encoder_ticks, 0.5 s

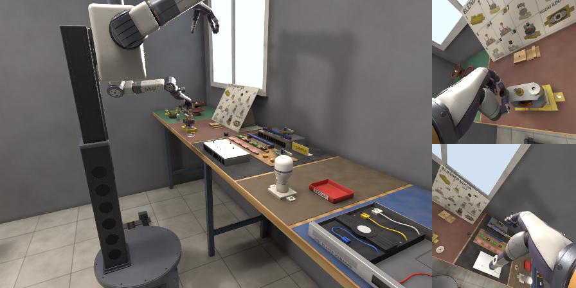R joints 117 13 -78 104 -97 102 -90, 448 47 1373, 0 0 -100, 100 0 0, 96, tips 15 -12 123, 21 106 124, 4 106 125, -13 107 122, -28 104 102. L joints -14 43 -6 118 10 -69 49, 432 376 912, 0 4 -100, -92 -38 -1, 7, tips 17 -31 107, 19 -63 108, 7 -44 69, -10 -41 63, -21 -40 56. Torso joints 846. Camera -48 -1210 1237, 38 87 -31, 91 -40 -3
3384,2194,1161,3236,948,3206,1024,96,15,-12,123,21,106,124,4,106,125,-13,107,122,-28,104,102,1892,2534,1983,3394,2165,1260,2605,7,17,-31,107,19,-63,108,7,-44,69,-10,-41,63,-21,-40,56,846

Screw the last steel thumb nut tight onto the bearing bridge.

3385,2193,1160,3235,948,3206,1023,96,15,-12,123,21,106,124,4,106,125,-13,107,122,-28,104,102,1891,2534,1983,3392,2165,1261,2605,0,11,-43,102,23,-52,104,7,-44,69,-10,-41,63,-21,-41,56,846
